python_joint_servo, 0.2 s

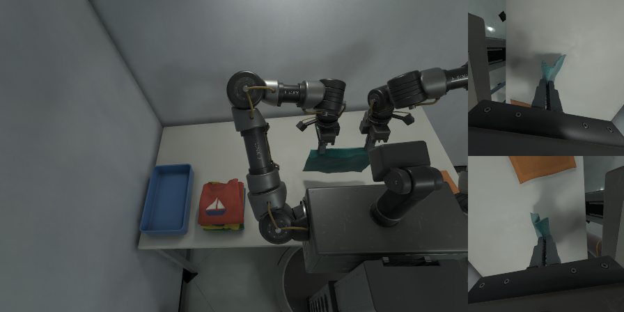R joints 131 16 -97 121 -67 45 113, 351 -84 273, -18 0 -98, -98 3 18, 4. L joints 131 15 -97 120 -68 45 110, 355 78 273, -17 1 -98, 98 -2 -17, 4. Torso joints 635. Base. Camera -182 278 1074, 55 13 -83, 1 -99 -14
right.servo_j([2.291, 0.280, -1.701, 2.116, -1.164, 0.792, 1.975])
right.gripper.move(0.004)
left.servo_j([2.285, 0.255, -1.696, 2.090, -1.187, 0.792, 1.912])
left.gripper.move(0.004)
torso.move(0.635)
base.move(0.000, 0.000, 0.000)

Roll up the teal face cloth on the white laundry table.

right.servo_j([2.290, 0.280, -1.702, 2.115, -1.164, 0.793, 1.971])
right.gripper.move(0.001)
left.servo_j([2.284, 0.254, -1.698, 2.087, -1.188, 0.794, 1.911])
left.gripper.move(0.001)
